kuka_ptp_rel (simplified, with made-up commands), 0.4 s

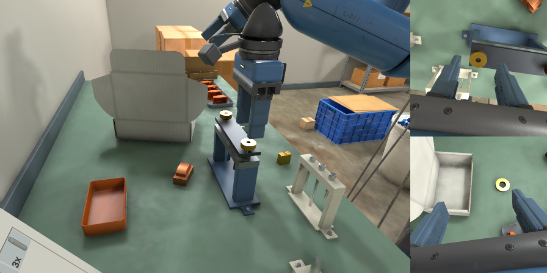R joints 11 6 112 4 -72 161, 608 -298 267, 72 -6 -69, 8 -98 17, 94. L joints -13 21 89 0 -111 -156, 544 110 187, -1 0 -100, 19 -98 0, 51. Torso joints 845. Base. Camera 646 540 399, -4 -87 -49, -100 3 3

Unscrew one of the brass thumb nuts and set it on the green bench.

L: PTP_REL {A1 -0.09, A2 -0.43, A3 -1.39, A4 0.03, A5 1.77, A6 7.61}
L: GRIP(44.0)
